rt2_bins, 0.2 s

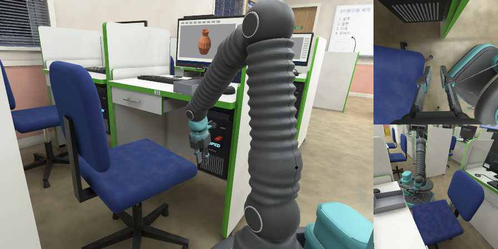R 130 -408 523, -19 -20 -96, -71 71 0, 20. Camera 335 396 954, -16 -93 -32, -99 15 4

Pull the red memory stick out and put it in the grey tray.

0 121 121 157 107 148 127 156
